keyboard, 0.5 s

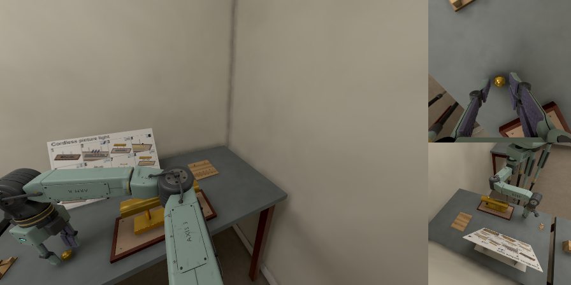R -461 480 260, 0 100 0, 12 0 99, 37. Base. Camera 518, 0 41 91, 100 0 0

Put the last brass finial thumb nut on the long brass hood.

> f12
